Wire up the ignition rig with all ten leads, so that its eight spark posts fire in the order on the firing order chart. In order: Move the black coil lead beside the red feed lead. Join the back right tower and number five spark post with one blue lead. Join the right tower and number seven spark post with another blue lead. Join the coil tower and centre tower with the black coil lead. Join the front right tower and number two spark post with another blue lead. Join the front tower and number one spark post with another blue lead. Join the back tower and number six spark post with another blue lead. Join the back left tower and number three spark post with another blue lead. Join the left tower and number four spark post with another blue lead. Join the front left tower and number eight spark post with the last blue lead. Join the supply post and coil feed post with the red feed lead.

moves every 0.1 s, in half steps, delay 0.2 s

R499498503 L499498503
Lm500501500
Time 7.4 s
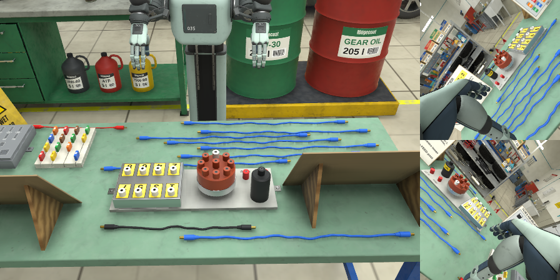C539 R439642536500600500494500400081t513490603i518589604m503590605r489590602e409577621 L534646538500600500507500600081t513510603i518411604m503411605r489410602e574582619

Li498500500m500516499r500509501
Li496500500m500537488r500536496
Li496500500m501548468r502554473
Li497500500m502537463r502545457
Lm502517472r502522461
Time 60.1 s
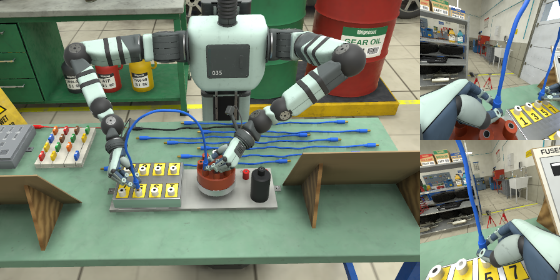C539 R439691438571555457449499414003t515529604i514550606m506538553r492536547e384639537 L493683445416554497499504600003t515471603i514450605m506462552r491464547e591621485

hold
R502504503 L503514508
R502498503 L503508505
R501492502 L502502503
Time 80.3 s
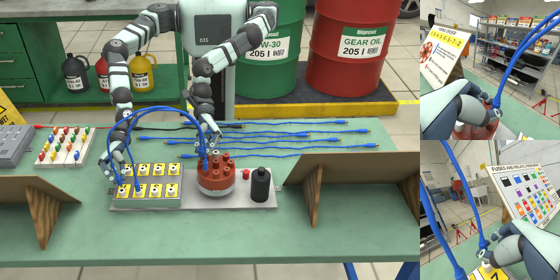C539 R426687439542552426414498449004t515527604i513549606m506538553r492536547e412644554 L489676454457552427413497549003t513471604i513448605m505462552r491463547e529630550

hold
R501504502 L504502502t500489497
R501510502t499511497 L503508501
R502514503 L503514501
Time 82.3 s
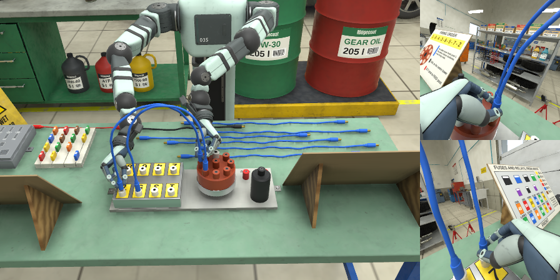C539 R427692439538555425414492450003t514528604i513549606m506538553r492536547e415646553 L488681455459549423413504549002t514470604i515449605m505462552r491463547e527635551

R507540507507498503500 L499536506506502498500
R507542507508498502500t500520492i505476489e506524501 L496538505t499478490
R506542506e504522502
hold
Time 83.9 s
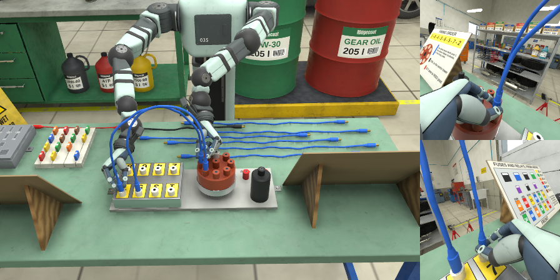C539 R427695440537555425414491450001t522531603i513550606m506538553r492536547e415649553 L489682455459551424413505550001t517468604i514448605m505462552r491463547e527636551

hold
hold
R507524507t497512495i503484494 Lt501486495i502515495
R506518506t501500500i500499500 L503502505t501500500i500501500
R505508504t500499500i499500500 L502500503t500501500i500499500
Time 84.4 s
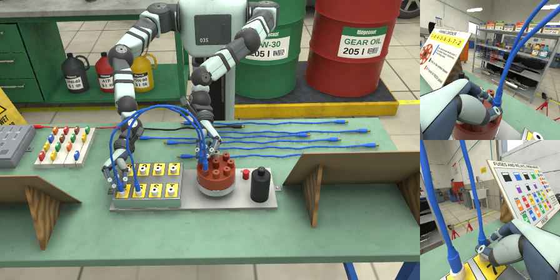C539 R427695440537555425414491450001t522531603i513550606m506538553r492536547e415649553 L488682455459551424413504550001t516469604i514448605m505462552r491463547e527635551

R504498502i499500500
R503488501t498499500i499500499 L502498503t499500499i499499499
R501488502t499499500 Lt500501500i500499500
R501488504t499495500i500504499 L503496505t499505500i500496500
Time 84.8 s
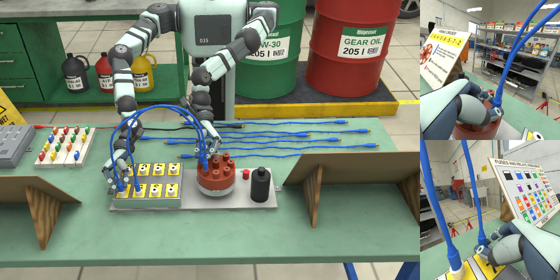C539 R427696440537558427414492449004t523529603i513553606m506538553r492536547e415648553 L488682455459552425413504550004t516471605i514446606m505462552r491463547e527635551

R498490508t495491500i500507499m500501503r500499504 Lt498510500i500494500m500501504r500501504
R495488518500498500500t493492501m500499506 L507494510t497508500i499496500m500500505
R491484525501496502500t494496501i500503500m500498507r500500505 L508490516t497504500i499499500m500500506r500501504
R492478532503490508500t496499500m500498506r500499505 L515484526502502496500t498501500i499502500m500500505r500501504
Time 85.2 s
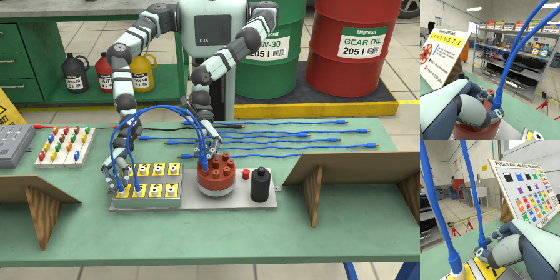C539 R427694440538558428414492449013t519523604i513557605m506538554r492535549e413646554 L489682455459552425413504550012t515477604i514441606m505463554r491464549e528634550

R497474535504484514500t497501500i500499500 L519480533504506492500m500500504r500501504
R501472538508476519500r500499503 L523478535508510487500m500500502r500501504
R507474536509472521500m500500501 L522480536512516482500m500500502
R508474533510470522500 L522484536513518477500
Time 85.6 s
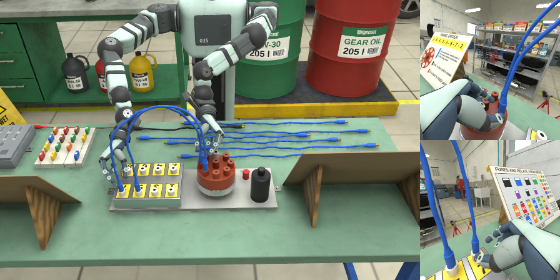C539 R425689447540562433420488441015t514521604i513559605m506536561r492534554e403640558 L491679460459555427415506552014t513479604i513442606m505463560r491465554e535626549

R508474533510468522500 L523488538515518476500
R510474534510468522500 L523496545515520476500m500500501
R510474534510470522500 L523504552515520476500
R508474538510472522500 L524512558515520476500
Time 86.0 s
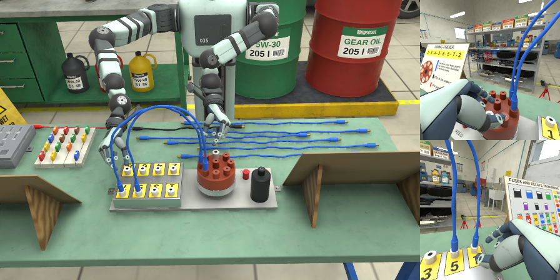C539 R426684454543574447438481424014t513521604i513559605m506536562r492534555e398633563 L496676468460569439425514564014t513479604i513442606m505463562r491466555e544617550

R506474542511472524500 L524518561516520477500
R502478554513476527500 L525520563515518476500e532486505
R500478565516480528500e482470524 L525520563515518476500
R495480575519484528500 L525520563517520475500
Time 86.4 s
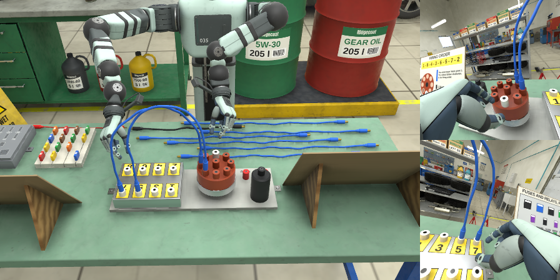C539 R428679463538584462460479411014t513521604i513559605m506536562r492534555e394625568 L501680481466582453438518576014t513479604i513442606m505463562r491466555e551612551

R494482581518486531500 L525520563517520475500
R494486581519488533500 L525520563516520477500
R495492583519490533500 L525522563516518477500
R496508584516490535500 L524520561515518476500
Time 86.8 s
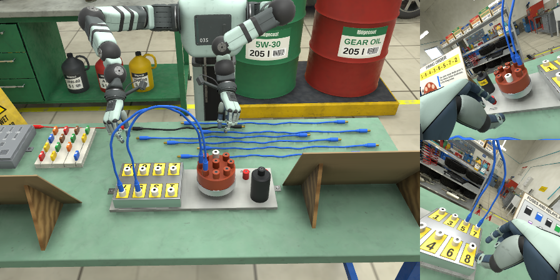C539 R427676477525594476473483405014t513521604i513559605m506536562r492534555e390620573 L506684493475591466452519586014t513479604i513442606m505463562r491466555e554609553

R496522584513490534500 L522520562515520476500e492474513
R497536586512492536500 L523522564515520476500
R499542589510492537500e507494496 L523522564517518475500
R501544588510490537500e514496486 L525522563517520475500e484478513
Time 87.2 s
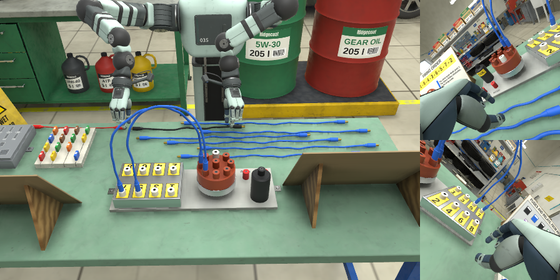C539 R425679498499600490485490402014t513521604i513559605m506536562r492534555e389613578 L512689508490598480471516594014t513479604i513442606m505463562r491466555e555603556

R501546585510492537500 L524522561516520477500e478474514
R501546588510492537500e551468461 L523522564516518477500e481486508
R500548587510492537500e579452452 L522524562515518476500e484498498
R499548575509492532500e598458445 L521528553513516480500
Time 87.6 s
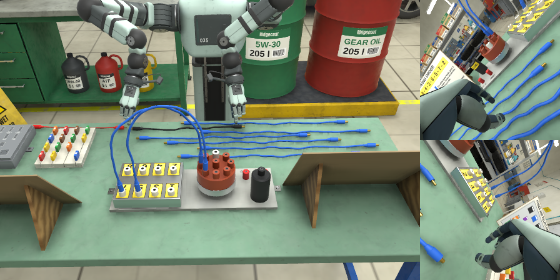C539 R424690517472596497493494400014t513521604i513559605m506536562r492534555e395610573 L517694522506600493487508599014t513479604i513442606m505463562r491466555e552599558

R499548560508494526500e603476441 L516534542511512483500
R499542539506498516500e586492452 L509532525508508490500
R501530519502500506500e559500470 L503524512
R501516509e529502486 L502512506
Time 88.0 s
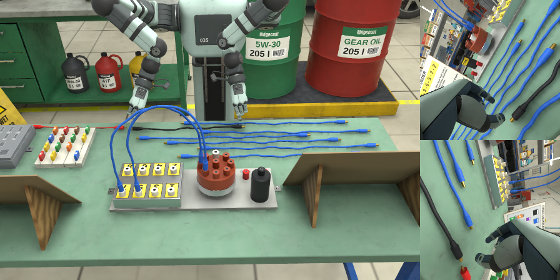C539 R423700531451587500500500400014t513521604i513559605m506536562r492534555e415604562 L521701533520598500499501600014t513479604i513442606m505463562r491466555e547602556

hold
R502500503500500500500
hold
hold
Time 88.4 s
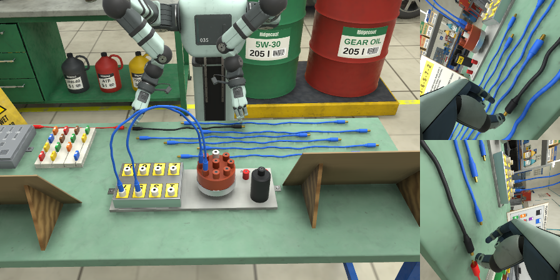C539 R423703533450587500499500400014t513521604i513559605m506536562r492534555e419604560 L522703534520598500499500600014t513479604i513442606m505463562r491466555e547603556

R501498502
L500500500
L497500499
hold
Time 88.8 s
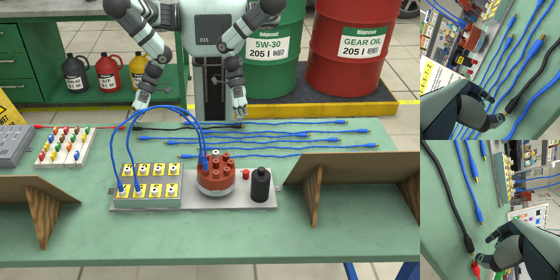C539 R423703533450587500499500400014t513521604i513559605m506536562r492534555e419604560 L522703533520598501499500600014t513479604i513442606m505463562r491466555e547603556

hold
hold
R504508502500502500500 L499510503499502498500
R504520502500504500500e528510484 L495520503499504498500
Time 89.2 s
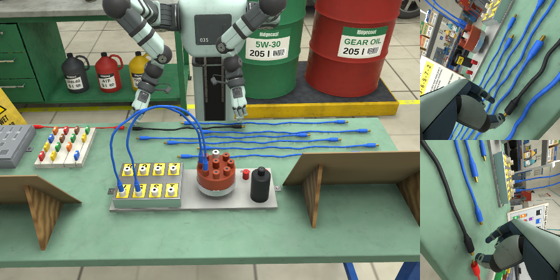C539 R423703533450587500499500400014t513521604i513559605m506536562r492534555e418604560 L521703533520598501499500600014t513479604i513442606m505463562r491466555e547603556

R503526501501504502500e540512481 L491526504500504500500
R503526501499504503500e533516481 L491528504500504500500
R502522503e516520484 L495526503
R501516504e505516489 L499520503
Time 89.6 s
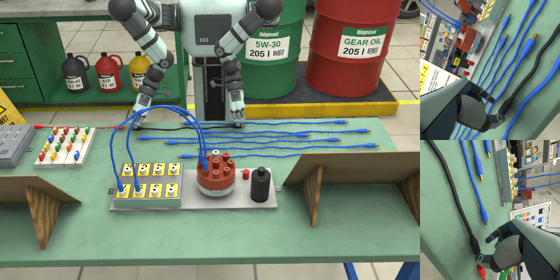C539 R423708533450586502496500400014t513521604i513559605m506536562r492534555e425607556 L519709533521598500502500600014t513479604i513442606m505463562r491466555e543607554

R502512503e502512492 L501512502
R501510502e501510494 L501510502
Re501504497
hold
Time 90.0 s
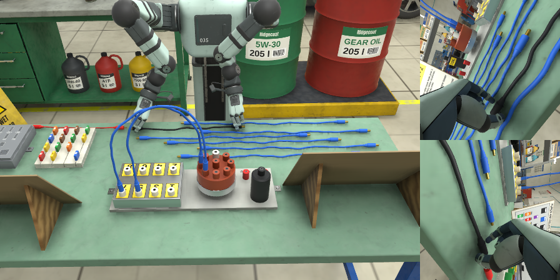C539 R423711533449586502496500400014t513521604i513559605m506536562r492534555e426610554 L519712533521598500502500600014t513479604i513442606m505463562r491466555e542610553

Rt500501500i500499500
Rt501508498i501492498m500500499r500500499
Rt500501500i499500500m500501501r500500501 Lt500497500i500504500
Rt500502501i500498501 Lt500495500i500506500
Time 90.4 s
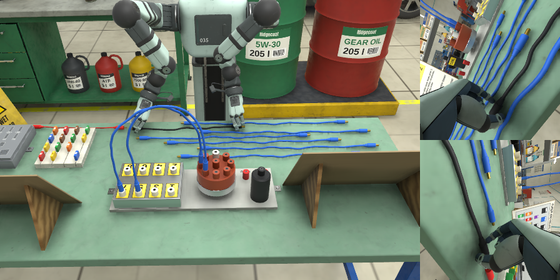C539 R423712533449586502496500400012t513523604i513557605m506536562r492534555e427610554 L519712533521598500502500600014t513479604i513442606m505463562r491466555e542610553

Rt499501501i499499501r500500501
Ri500496500 Lt500496500i501507500
Rt500505500i500494500 Lt500496500i501507500
Rt500505500 Lt500496500i501507500
